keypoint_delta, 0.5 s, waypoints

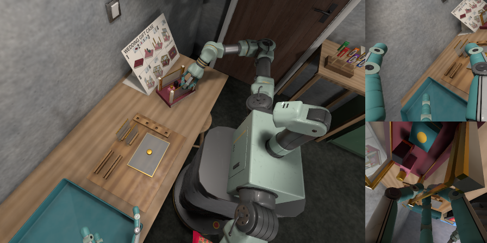R 114 813 694, -45 82 -34, 63 3 -77, 6, tips 0 -14 147, 8 6 145, -8 6 146. L -131 606 -3, -49 7 87, 87 10 48, 142, tips 0 82 147, 71 -41 147, -71 -41 147. Camera 928, 11 86 49, 99 -13 0

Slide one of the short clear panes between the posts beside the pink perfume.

R500497500492501509508501490t500495499i506503501m494503501 L500500500
